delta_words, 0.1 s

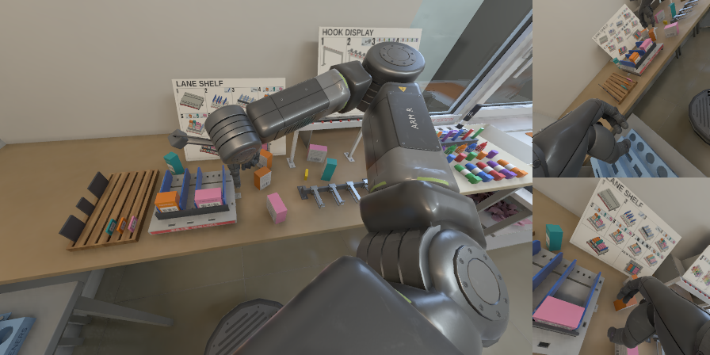R -62 360 339, -2 100 -1, 2 1 100, 51, tips 15 14 125, 24 79 125, 7 80 126, -10 40 66, -22 39 59. L -489 302 -82, 1 100 0, -17 0 -99, 16, tips 14 -31 124, 24 -62 125, 6 -62 125, -10 -40 66, -22 -39 60. Base. Head -36 45. Camera 509, 3 74 68, 100 -4 0

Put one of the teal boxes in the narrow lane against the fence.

R right 67 up 3 away 25 cw 9 tipright 1 open 1t500500500i500500500m500500500r500500499l500500500 L right 0 tipaway 0 open 1t500500500m500500500r500500499l500500500 B500500500
